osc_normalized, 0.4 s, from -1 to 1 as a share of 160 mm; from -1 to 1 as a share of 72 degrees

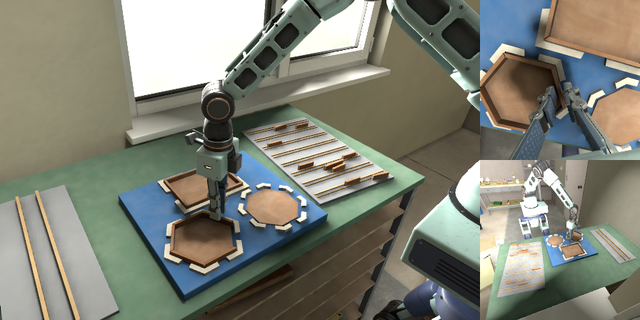R 487 257 66, 0 0 -100, 43 -90 0, 17. Base. Camera -1 645 620, 61 -57 -55, -66 -75 4

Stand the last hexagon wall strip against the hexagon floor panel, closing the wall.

[-0.020, -0.411, 0.104, 0.000, -0.003, 0.119, 0.80, 0.000, 0.000, 0.000]
